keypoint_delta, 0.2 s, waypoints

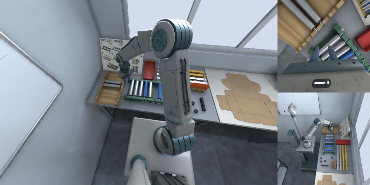R -97 596 482, 0 100 0, 73 0 68, 32. Base. Camera 731, 0 85 52, 100 0 0

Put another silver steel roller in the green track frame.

R441500509510500493486500511 B500500500
